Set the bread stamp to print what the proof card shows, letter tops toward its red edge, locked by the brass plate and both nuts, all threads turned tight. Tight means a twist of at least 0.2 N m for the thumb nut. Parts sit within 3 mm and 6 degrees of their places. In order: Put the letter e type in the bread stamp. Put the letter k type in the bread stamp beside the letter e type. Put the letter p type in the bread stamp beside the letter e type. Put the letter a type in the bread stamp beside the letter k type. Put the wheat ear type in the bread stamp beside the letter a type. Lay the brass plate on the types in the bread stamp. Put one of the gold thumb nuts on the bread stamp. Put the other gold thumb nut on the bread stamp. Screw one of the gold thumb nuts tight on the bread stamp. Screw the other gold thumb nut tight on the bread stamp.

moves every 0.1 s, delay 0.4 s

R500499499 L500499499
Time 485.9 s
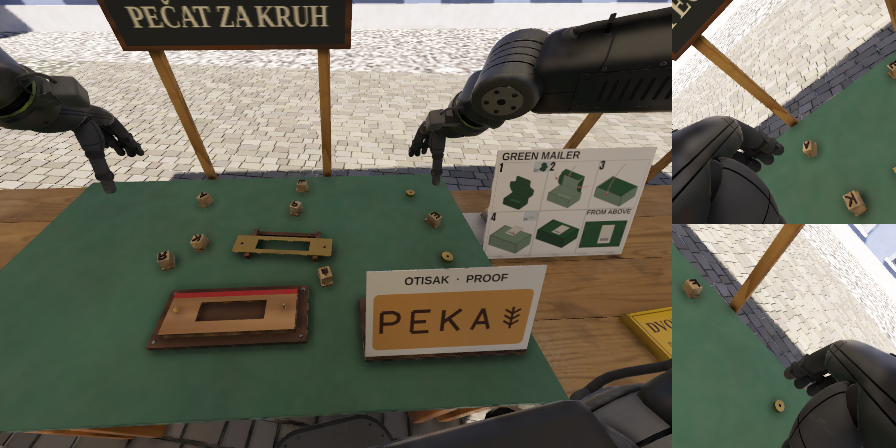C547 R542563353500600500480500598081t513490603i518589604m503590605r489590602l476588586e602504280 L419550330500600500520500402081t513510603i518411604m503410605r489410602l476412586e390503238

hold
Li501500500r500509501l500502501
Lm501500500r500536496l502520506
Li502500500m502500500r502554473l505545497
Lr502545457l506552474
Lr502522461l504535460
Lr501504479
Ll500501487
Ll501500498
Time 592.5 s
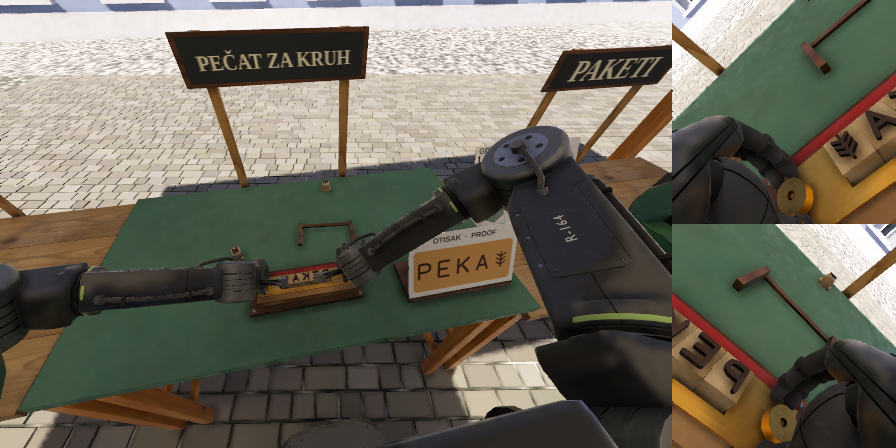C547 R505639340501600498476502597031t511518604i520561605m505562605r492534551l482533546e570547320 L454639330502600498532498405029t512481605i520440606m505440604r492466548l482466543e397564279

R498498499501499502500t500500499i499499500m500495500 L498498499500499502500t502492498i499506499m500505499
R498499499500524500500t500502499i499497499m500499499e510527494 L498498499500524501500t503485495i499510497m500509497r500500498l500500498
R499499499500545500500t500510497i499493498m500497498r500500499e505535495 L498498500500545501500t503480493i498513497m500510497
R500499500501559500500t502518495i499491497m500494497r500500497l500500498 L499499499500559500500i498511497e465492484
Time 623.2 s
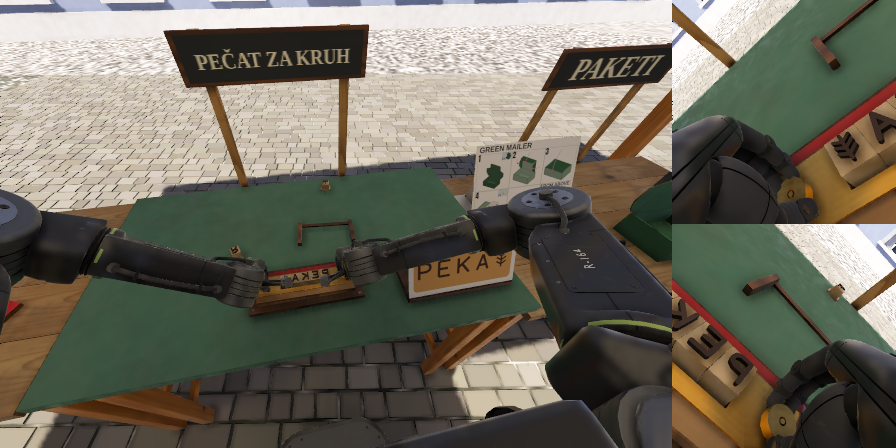C547 R505639339500600500477500597018t506525604i520553605m505557605r492535547l482535543e581565314 L454638329500600500530500405018t520474604i520444605m504445605r492464547l482465543e406545288

R500499499500485499500t501500500i499500500 L501499499500486499500t499500500i500499500m500499500e503512502
R501499499500473500500t500496500i500503500m500504500 L500499499500473500500t499505500i500496500m500496500r500500501
R501499499500463500500t504492500i500507500m500508500r500500503l500499503 L501499499500463500500t495508500i500494500m501494500l500501503e520511513
R501499499500459501500t508500501i500501500m500497500r500499508l501497507 L501499499500459500500t491502501i500504500m501503501r500502509l501502507e530503519
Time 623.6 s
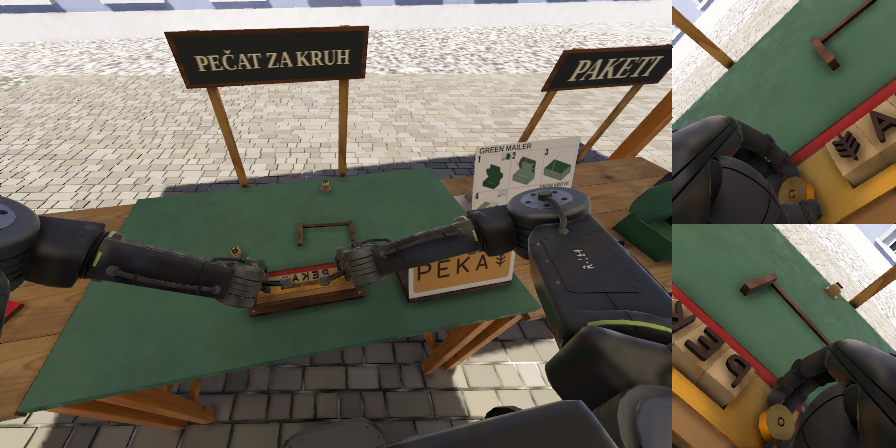C547 R505639339500600500478500598022t505522604i521555605m505558605r492535547l482535543e581565314 L453639330500600500529500404021t522476604i520442605m504444605r492464547l482465543e405547287

R501499499500458501500t507501501i499500500m500495500 L502500498500458500500t492501501i500505500m501504501r500502508e535496520
R500499499500462501500t504501500i499500500m500495500e505484499 L501499498500462501500t495500500e536491518
R500499499500475501500i500501500m500495500e500482502 L500499499500475501500i500506500m500506500l500500501
Rt500499500i500501500m500495500 L500499499t500491498i499505499m500504498
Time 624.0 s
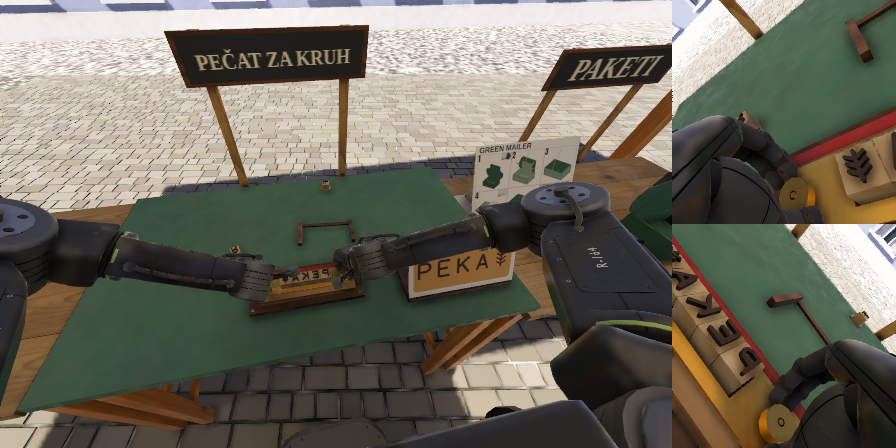C547 R505638340501600500450501587031t507518604i521559605m505563605r492535549l482535544e584562314 L453638330501600500556500417031t519482604i520438606m505439605r492465548l482466544e407551289

Rm500495500 Lt502479495i499510497m500509496r500500498l500500498
R499498498500502500500t500501500i500499500m500499499 L500499498500503500500t503470490i498513495m499513494e503496501
R500499498500515500500t501513497i499494498m500494497r500500499l500501499 L500499498500515500500t503472489i498514495m499513494r500500497l501500498e496492498
R500499498500528500500t502521494i499490497m499490495r500500497l500500498 L500499499500529500500t503472489i497515495m499514494l501500498
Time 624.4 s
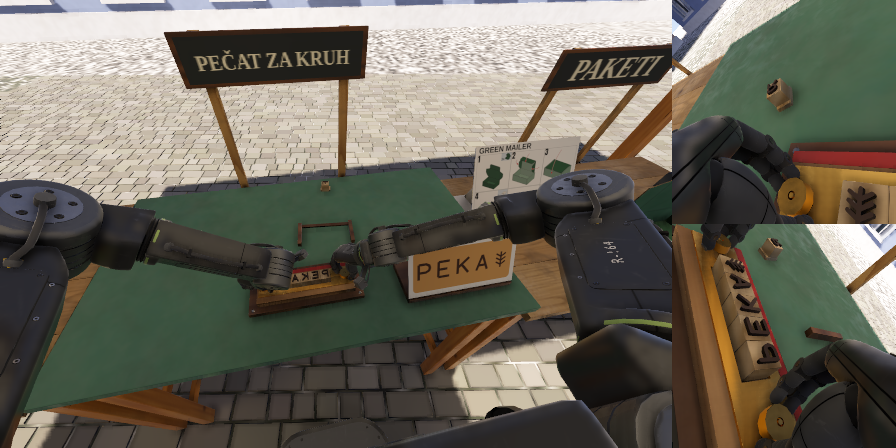C547 R505639339500600500421500562027t512519604i520559605m505557606r492534555l482532550e587556313 L453638330500600500583500444025t513482604i520444606m505444606r492466555l482467550e417549294

R500499499500539500500t501512497i499494499m499493497 L499499499500539500500r500500498
R499499499501544500500t502512497i500495499m499490496l501500498e486524503 L499499499500544500500t501473489r500500498l500500498
R500499500501546500500t504515496i499495499m500488495r500500498l501501498 L500499499500545500500i498516494r500500498l500500498e465502481
R500499499501542500500t506518494i499494498m500486494r500500498 L501499499500542500500t495473489r500500498e460510477
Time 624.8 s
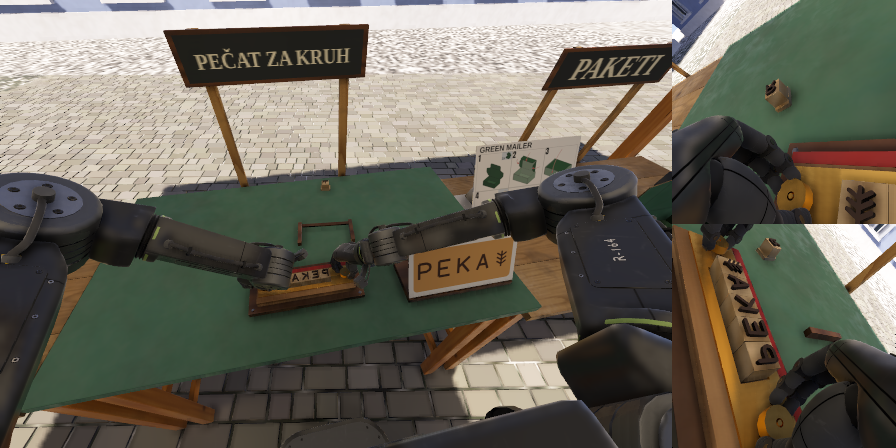C547 R505638339500600500425500567022t512522604i519556604m506556605r492534555l482533549e587555313 L454638329500600500579500438019t513476604i520445605m504446605r492467553l483467548e418547294

R500499499501529500500t508521493i499493498m499485494r500500498l500500498 L501499499500529500500
R500499499501516499500t510524492i498492498m499484493r500500498l500500498 Lt491474489i499518494r500500498l500499498
Rt512525490i498492497m499483492r500500498
R503499499500502500500t508524491m499482492r500500498l500500498 Lt487474488m502509495r499499498
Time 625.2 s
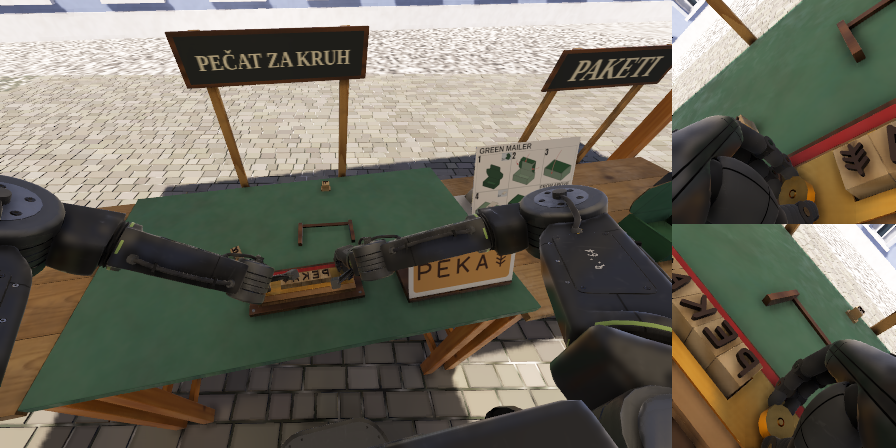C547 R505639340500600500465500594020t508523603i520554604m506556605r492534552l483533547e584563313 L453639330500600499541500409017t520476604i519444606m503448605r492467551l483467546e411545291

Rr500501498l500501499
Lt486474488m502510495l500499499
Rt505522492i499493498m499483492 Lt488474489i498517494m501510495
R503499499500501500500t503511497i499497499m500491497 L503499499500501499500t496488497i499508498m501505498e497503498
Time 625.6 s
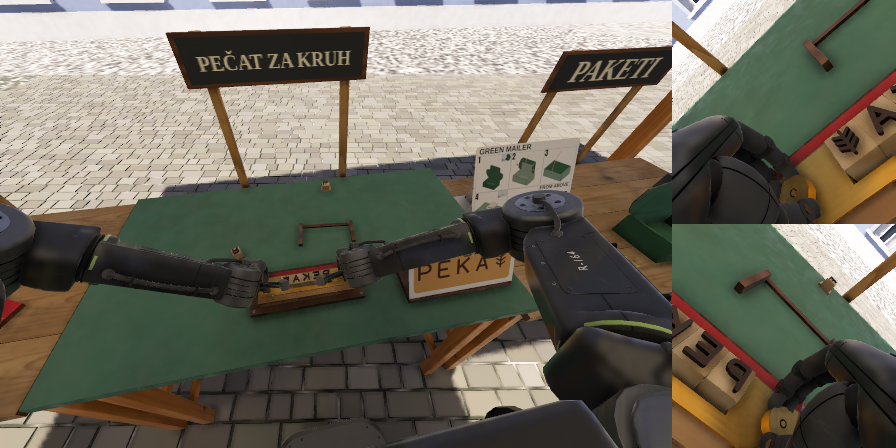C547 R505639340500600500484500599018t512524604i519552604m507557606r492534549l482533545e580567315 L453639330500600500523500403017t522475604i519444606m503449604r492467549l482466544e404548286

R503499499500502500500t501500500i500501500m501500500r500499501l500499500 L503499499500502499500t501500500i499500500m499500500l500501501e494505496
Rt500499500m500501500 Lt500501500i500499500m500499500e494507496
R502499500500500500500t500501500i500499500m499499500 L503499499500501500500t499499500i500501500m500500499e496509497
R502500500500492500500t501500500i499500500m499499500 L502499499500492500500t499500500i501500500m500499500e500510500
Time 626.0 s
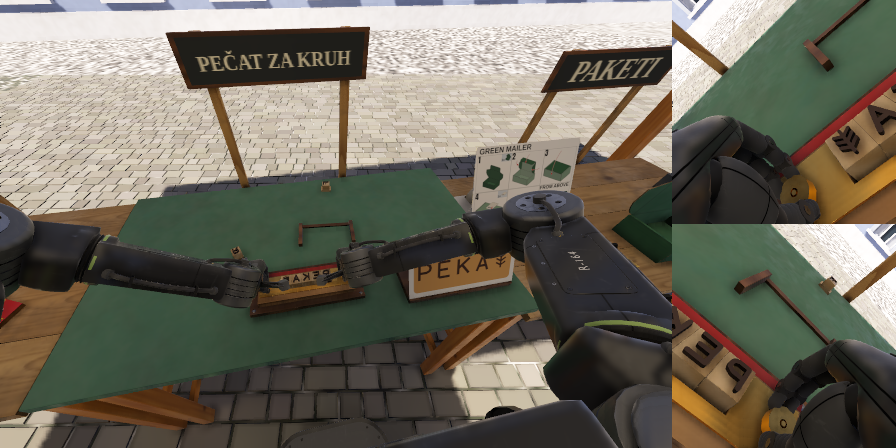C547 R505639339500600500484500599018t512524604i520552604m506557606r492535548l482534544e580567315 L453639330499600500523500403017t521476604i520444606m504448605r491466548l482465543e404548286

R503500500500481500500t500499500i500501500m499501500 L502499499500480500500t499501500i500499500m500499500
R503500499500470500500t501494500i500507500m500505499r500500501l500500501 L502499499500469500500t497507500i500493499m500492500r500500502l501500501
R503499499500463500500t500496500i500506501m500503499r500500503l500500504e518484494 L502499499500463500500t492505500i500497499m502493500r500500505l501501505e524507517
R501499499500460500500t500499500i500503501m500494499r499500507l500500506 L501500498500461500500t491496500i500507499m502499500r500500507l500501506e531497520
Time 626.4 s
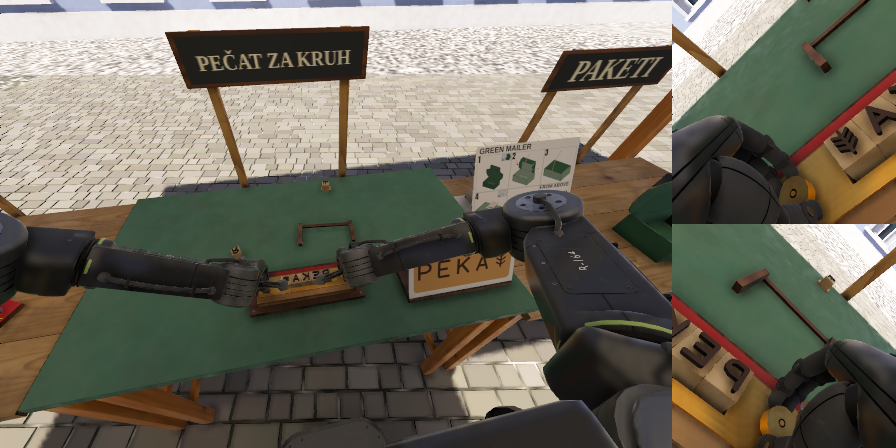C547 R505639340500600500485500599022t512522604i520554604m506559606r492534549l482533544e580567315 L454639330500600500522500402020t522477604i520442606m503447605r491466548l482467544e402550285

R500498500500461500500t500500501i500502501m500495500 L500500498500461501500t493495500i500505500m502499500r500500506l500500505e535492521
R500499500500470501500m500495500 L499499499500469501500t497495500i500504500e530491517
Rt501506499i500497499m500498499 L500499499500483501500t499500500m501500500
R500499498500494501500t502518495i499490498m499492497r500501498l501500499 Lt502489497i499506498m500506498r500500499l500500499
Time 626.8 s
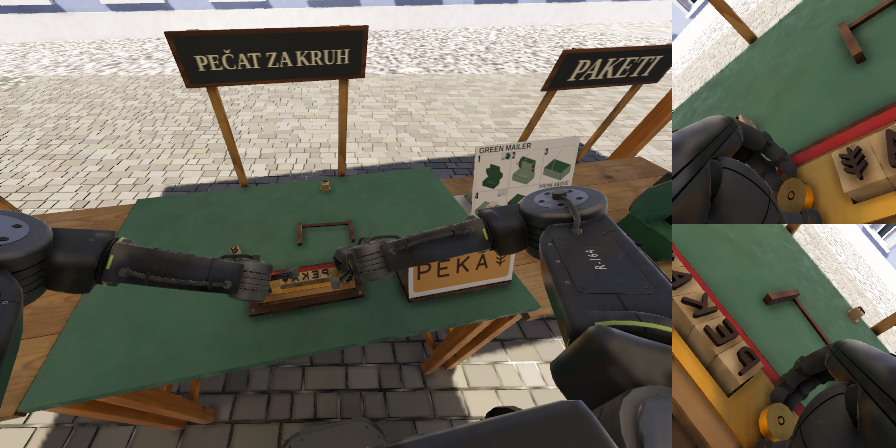C547 R505639340501600500454500589030t512518604i520560605m506562605r492533551l482533546e584564313 L454638330501600500552499415031t517482604i520438605m504440605r491466551l482467546e404553287

R500499498500499500500t503528490i498485496m499487495r500500497l501500498 L499499498t503479493i498511497m499511497r500500497l501500498
R499498499500508500500t503528489i499487496m499486494 L499499498500507500500t503484496i499509498m499508498
R499499499500521500500m500485494r500500498l501500498 L499499499500520500500t503483495i499510498m500507498l501500498
R499498499500533500500t501518494i499493498m500489496r500500498l500500498 L499499499500533500500t503480493i498511497m500508497r500500498l501500498e483489491
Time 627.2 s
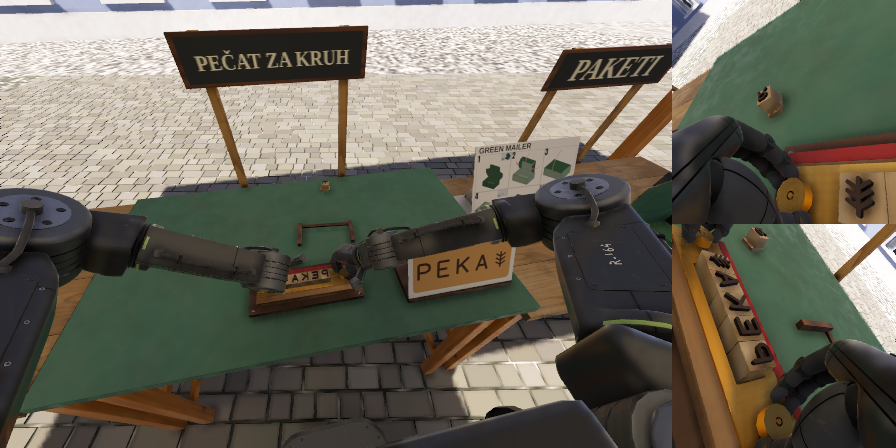C547 R505639340500600500428500570025t513520604i520559605m506556605r491533556l482533550e587558312 L454639330500600500576500435024t512478604i520442605m506441605r491466556l482467550e413551293

R499499498500540500500r500500498 L499499499500540500500t503477491i498513496m500509496r500500498
R499499499501543500500t504521493i498492498m499487495r500500498l500500498e479518507 L499499498500542500500t501481494i498510497m500507498r500500498l500500498e471497482
R500499499501543499500t507524491i498491497m499485493r500500498 L500499499500542499500t498480493i499511497m500506498r500500498l500500498e463508476
R500499499501535499500t510526490i498490497m499484493r500500498l500501498 L500499499500534499500t496478491i499513496m501507497r500500498e467513477
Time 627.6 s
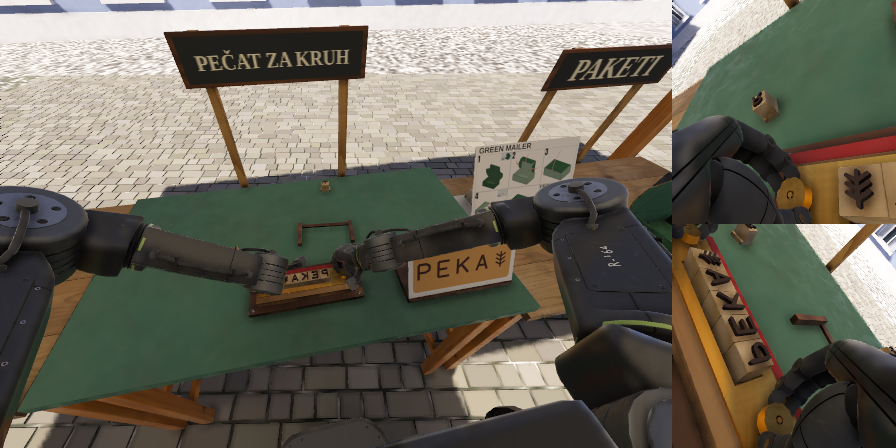C547 R505639340500600500438500578019t512524604i520554604m505556605r491534553l483533547e587559312 L453639330500600500568500426020t514476604i520444605m505444605r492466553l482467548e413550292

Rt512526490r500501498 L501499499501521500500t494476490i499516495m501508497r500500498l500500498
R501499499500509500500t514526490m499483492r500501498l500501498 L500499499501509500500t493475489m501509496r500499498l500499498
R502498499500503500500t516527489 Lt491476489
Lt490476489
